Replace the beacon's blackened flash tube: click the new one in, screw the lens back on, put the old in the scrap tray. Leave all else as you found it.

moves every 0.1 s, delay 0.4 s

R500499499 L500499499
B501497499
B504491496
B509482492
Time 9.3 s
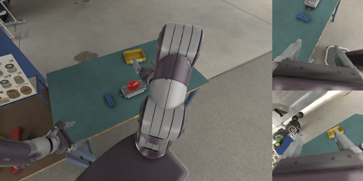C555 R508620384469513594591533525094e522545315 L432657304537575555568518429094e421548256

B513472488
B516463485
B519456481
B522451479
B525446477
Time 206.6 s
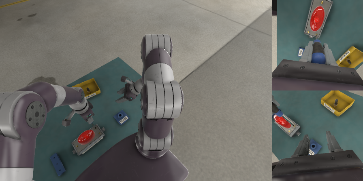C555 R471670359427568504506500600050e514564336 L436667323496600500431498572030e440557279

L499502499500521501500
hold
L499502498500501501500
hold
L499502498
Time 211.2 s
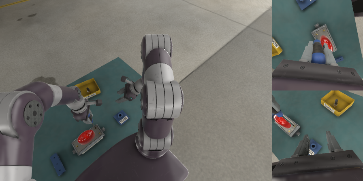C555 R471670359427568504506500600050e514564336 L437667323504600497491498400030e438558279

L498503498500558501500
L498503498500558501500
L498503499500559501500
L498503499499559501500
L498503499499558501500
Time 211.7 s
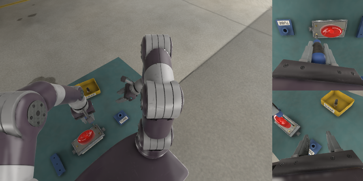C555 R471670359427568504506500600050e514564336 L437668323499600496408497462030e439558280

L498503499500558500500
L498503499500558500500
L499503499500558501500
L499503500500558501500
L499502500500555501500
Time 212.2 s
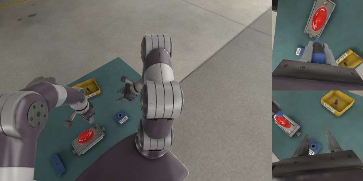C555 R471670359427568504506500600050e514564336 L436668323495600499424497565030e440557279

L499499499500534501500
L499497498500509501500
L499496498500479501500
L499497497500455501500
L500499496501445500500
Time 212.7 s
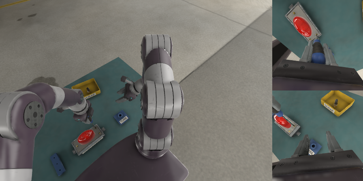C555 R471670359427568504506500600050e514564336 L436668324497600504520497598030e439556278

L500499497501443500500
L500499497500443499500
L501499497500443499500
L501499497500443500500
L501499498500442500500
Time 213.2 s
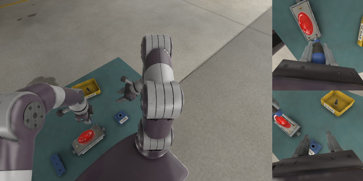C555 R471670359427568504506500600050e514564336 L436667323495600502473497596030e440556278

L502499498501443499500
L502500498501443499500
L501500498500443500500
L501499499500443500500
L502499499501443500500
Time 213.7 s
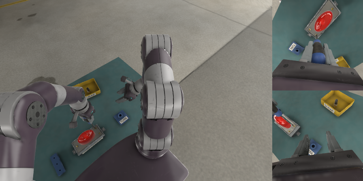C555 R471670359427568504506500600050e514564336 L436667322496600496402497521030e440557279

L501499500501443500500
L501499500500443500500
L501499500500443499500
L500499500501443500500
L500499500501444500500
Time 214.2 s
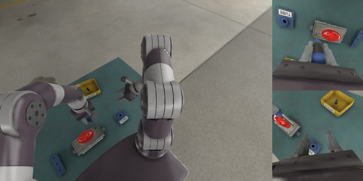C555 R471670359427568504506500600050e514564335 L437667322501600495437497423030e439558279

L500499500501443500500
L499499500501443500500
L498499500500443500500
L498499500500447500500
L499502499501467500500
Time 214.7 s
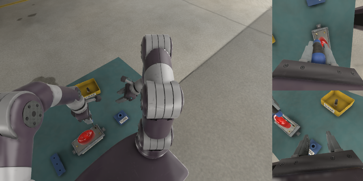C555 R471670359427568504506500600050e514564336 L438667323504600499539497408030e438557279

L500504499
L500504499
hold
hold
hold
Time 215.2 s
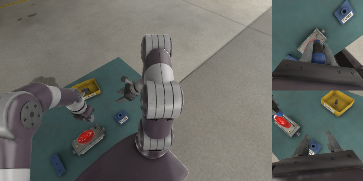C555 R471670359427568504506500600050e514564336 L437667324504600503597497477030e438557278

L499503498500524500500
L500503497500548500500
L500503497500557501500
L500503497500559501500
L499503497500559500500
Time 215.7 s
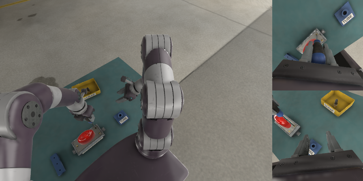C555 R471670359427568504506500600050e514564336 L437668324503600503596497474030e438557279

L499503497500558500500
L499503497500558501500
L499503497500559501500
L499503497500559501500
L498503497500558501500
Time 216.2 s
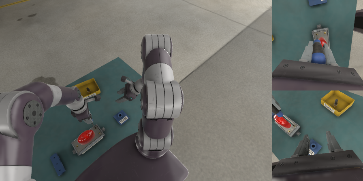C555 R471670359427568504506500600050e514564336 L437668324505600498524497403030e438558279

L498503497500558501500
L498503498499558501500
L498503499499558501500
L498503498499559501500
L498503498500559501500
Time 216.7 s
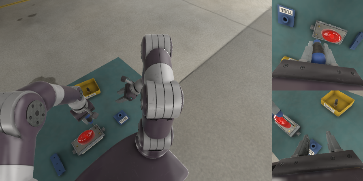C555 R471670359427568504506500600050e514564336 L437668323501600496425498434030e439558280

L498503499500558501500
L498503499499558501500
L498503500499559501500
L498503499500559501500
L498503499500558501500
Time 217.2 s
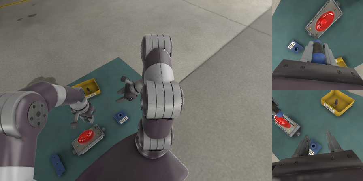C555 R471670359427568504506500600050e514564336 L436668323496600498407497536030e440558279

L498503499500558501500
L499503500500554501500
L499500500500534501500
L499497499500509501500
L499497498500479501500
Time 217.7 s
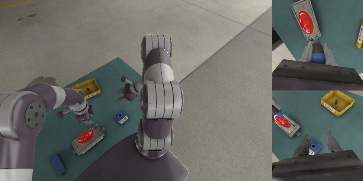C555 R471670359427568504506500600050e514564336 L436668324496600503489497599030e440557279

L499497497500455501500
L499499496501445500500
L500499496501443500500
L500499497500443500500
L501500497499443500500
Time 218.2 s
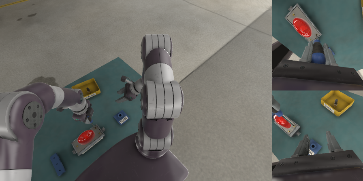C555 R471670359427568504506500600050e514564335 L436667324496600503505497600030e440556278

L501500497500443500500
L502500498501443499500
L502500498501443499500
L501500498501443499500
L501500498500443500500
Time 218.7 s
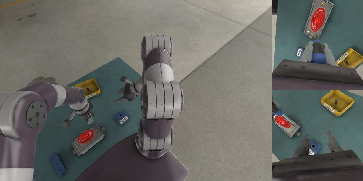C555 R471670359427568504506500600050e514564336 L436667323495600498414497551030e440557279

L501499499500443500500
L502499499500443500500
L501499499500443500500
L501499500501443500500
L500499500501443500500
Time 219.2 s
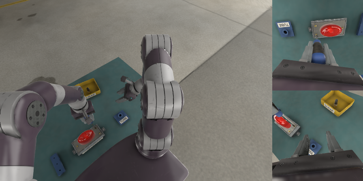C555 R471670359427568504506500600050e514564336 L437667323500600495415497447030e439558279

L500499500501443500500
L500499500501443500500
L500499500500443499500
L499499500501443499500
L498499500501443500500
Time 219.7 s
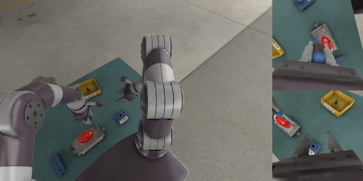C555 R471670359427568504506500600050e514564336 L437667323504600498508497400030e438558279

L499499500500448500500
L499499499500467500500
L500499499
hold
hold
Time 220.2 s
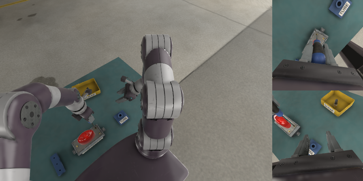C555 R471670359427568504506500600050e514564336 L437667324504600503592497460030e438557278

L500501498
L500503498
hold
hold
L500502498500524500500
